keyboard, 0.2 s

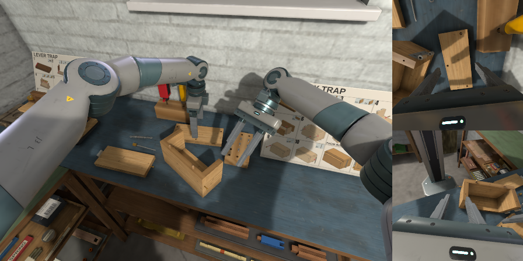R 93 491 374, -52 71 -48, -68 -1 73, 50. L -16 569 605, 0 100 0, 20 0 98, 109. Base. Camera 636, -3 70 71, 100 4 0

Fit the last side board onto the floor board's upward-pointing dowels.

R> d13 f7 s29 L> f1
